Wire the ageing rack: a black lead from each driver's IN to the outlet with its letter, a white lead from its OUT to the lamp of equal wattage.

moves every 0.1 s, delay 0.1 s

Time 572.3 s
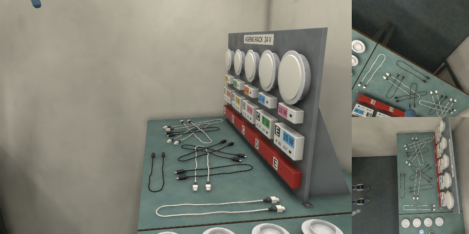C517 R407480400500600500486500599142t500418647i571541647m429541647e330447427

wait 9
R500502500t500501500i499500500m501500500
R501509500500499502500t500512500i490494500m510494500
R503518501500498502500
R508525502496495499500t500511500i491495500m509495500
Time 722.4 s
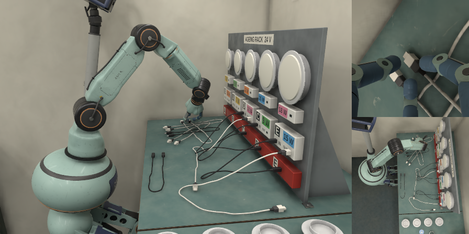C517 R515607597481574564521567429026t500479646i518510646m482511647e470501527

R498507506
R500505502
R500504500
R500503500
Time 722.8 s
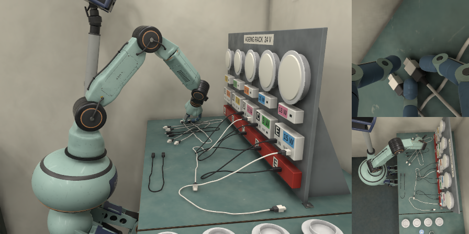C517 R514610599481574564521567429026t500479646i518510646m482511647e471502529

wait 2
R500502500
hold
R500502500
hold
Ri500502501
Rm500502501
Rt500501500i500502501
Rt500505498i495498498m506498498
Rt500511496i487494494m513494494
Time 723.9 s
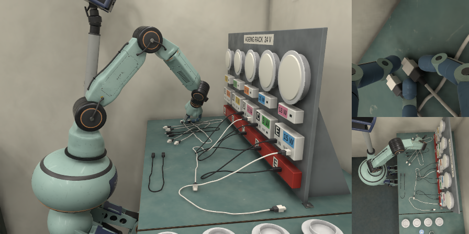C517 R514611599481574564521567429025t500479646i518509646m482509646e471503529

R500502501t500516493i480489489m520489489
Rt500513494i482490490m517490490
Rt500507497i485494492m515494492
Rt500492504i501505502m500505502
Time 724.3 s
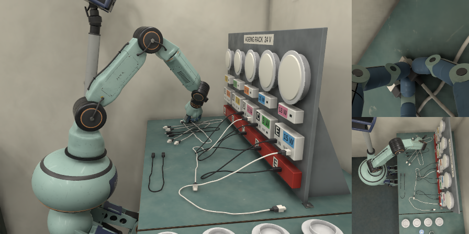C517 R514611599481574564521567429007t500491642i512503643m488503643e472503529

R500501500t500499502i493500498m508500498
R500502500t500506497i485495492m516495492
R500502500t500511494i481492489m519491489
R500502500
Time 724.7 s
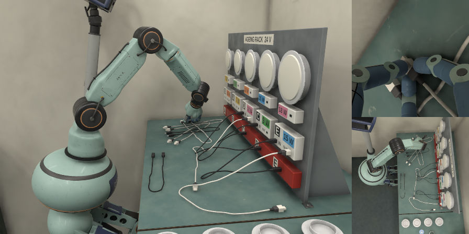C517 R514612599481574564521567429009t500490643i513504645m488504645e472503529

R500503500t500506496m518494489
hold
R500503500
Rt500507497
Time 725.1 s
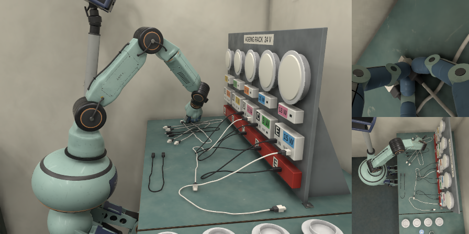C517 R514612599481574564521567429007t500491642i512503644m488503644e472503529

hold
hold
hold
hold
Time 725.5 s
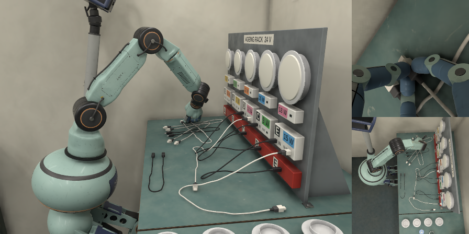C517 R514612599481574564521567429007t500491642i512503644m488503644e472504529

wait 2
R500499500i481495489m519496489
R500495500
R500490500t500506497
R500487499m519495489
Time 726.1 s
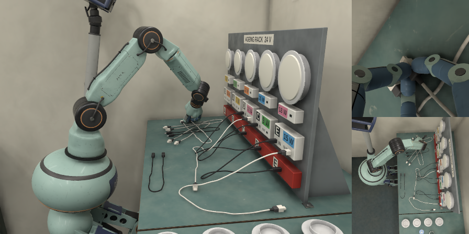C517 R514610599481574564521567429005t500493642i512503644m488503644e471502529

R500484497t500504498i480495489
R501483496i480496489
R501484496
R501486497
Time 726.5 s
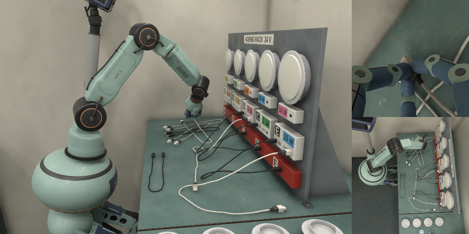C517 R515604598481574564521567429005t500493642i512503644m488503644e469500527

R500492498t500503498m520496488
hold
hold
R498494494501502500500i479496488
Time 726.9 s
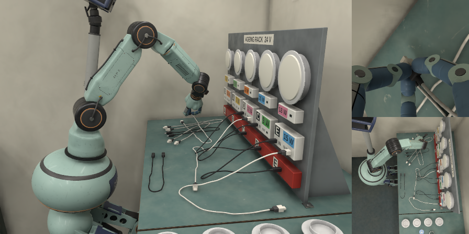C517 R515601597481574564521567429005t500493642i512503644m488503644e467498526

R495487486501504500500
R494483476501508500500t500503499
R494481468501513500500
R496479459501518501500m521496488
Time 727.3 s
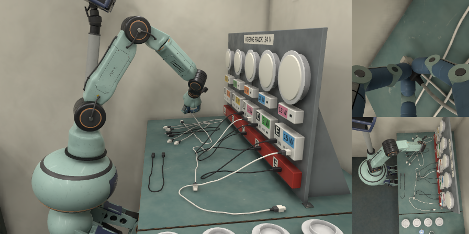C517 R513595589487573567514568428005t500493642i512503644m488503644e462493522

R498478451501521501500
R500480447501522500500
R502481444500524499500t500502499
R505483443500525498500
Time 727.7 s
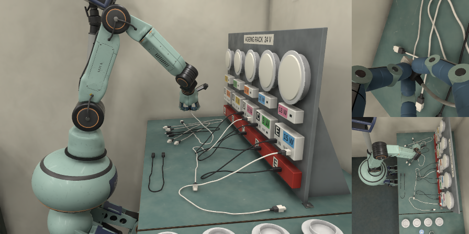C517 R514585567509572569490570429005t500493642i512503644m488504644e446484512

R507486443500525498500i478497488
R510488443500526498500
R511489443500526498500
R513491443500525498500i478496487m522497487
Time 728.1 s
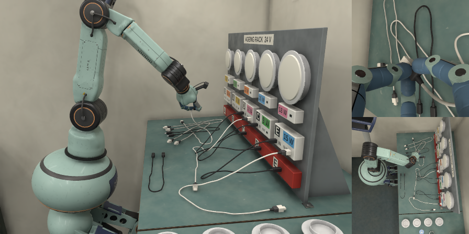C517 R520579542538570561466571439005t500493642i512504644m488503644e430479508

R515493444500524497500
R517494443500523498500t500501499
R519495443500523498500
R522497444500522498500
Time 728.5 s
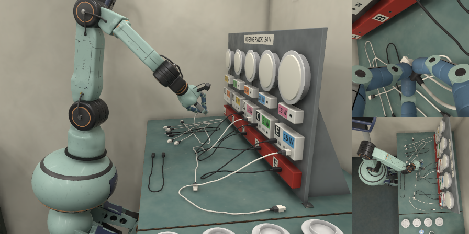C517 R529575513561568542447573457006t500493642i512504644m488504644e426478510

R523499445501521498500t500501500
R525501444502520498500
R527502445501518498500
R530504446501517498500
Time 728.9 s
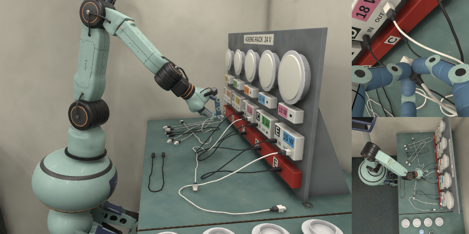C517 R540575489572565524439576476006t500493642i512504644m488504644e434480506

R531505448502516498500
R531506452502515498500
R531507457501513498500
R529507465501509497500
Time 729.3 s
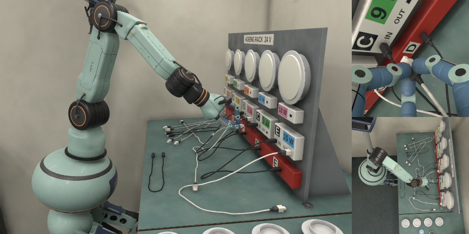C517 R552578470577563511437577491006t500493642i512504644m488504644e444483501

R526506473500506497500
R521504483
R516503491t500500501
R509502496
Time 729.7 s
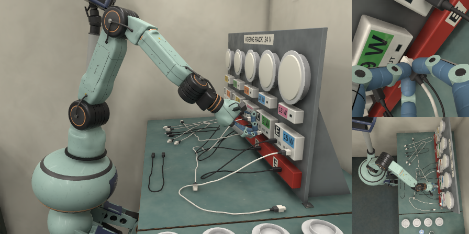C517 R563580460579561506439579495006t500493642i512504644m488504644e454488495

R503500499500500499500
hold
Ri477497487
Rm523497487
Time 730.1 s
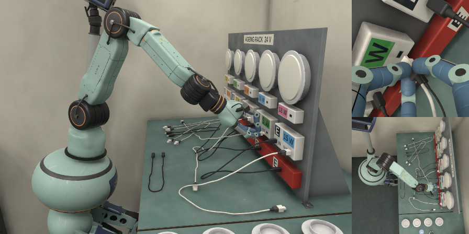C517 R564580459579561506440579495006t500492643i512504644m488504644e455489494

R501500500499499498500
R502500500499498496500i478497487m522498487
R503500500
R505500500
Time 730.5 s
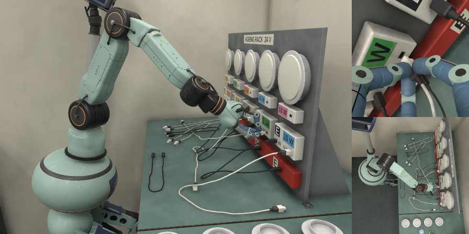C517 R565580460581558507442581494006t500493643i512504644m488504644e456490493

R505500500i478496487m523497487
R504500500t500499500m523497486
R504500500
R504500500i478497487m523498487
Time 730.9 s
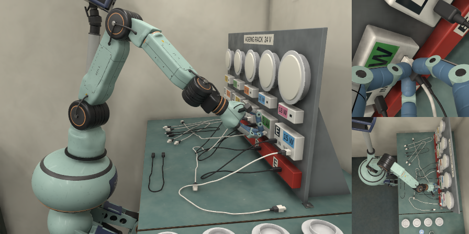C517 R567580460581558507442581494006t500493642i512504644m488504644e457491493

hold
R503500501
hold
Rm522497487
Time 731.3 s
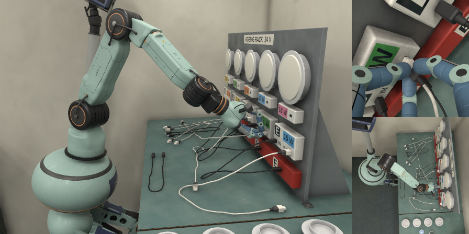C517 R567580460581558507442581494007t500492643i512506644m488505644e457491493

Rt500502499i473493483m527493483
R505500500t500506497i470490478m530491478
R507500500m531491478
R508499501i469490477m530491478
R509499501i471491480m529492480
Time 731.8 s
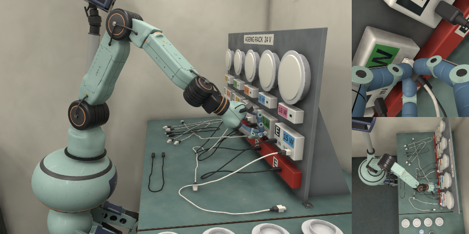C517 R567580460581558507442581494005t500494642i512506644m488506644e458491493

R510500501
R510500501t500510493i475486482m525486482
R510500501
hold
